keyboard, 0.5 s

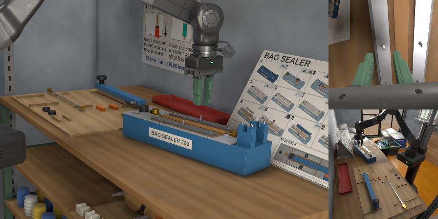R 117 322 1445, 0 100 0, -70 0 -72, 29. Base. Camera 461, 1 24 97, 100 -4 0

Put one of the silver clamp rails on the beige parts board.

> f32 w1
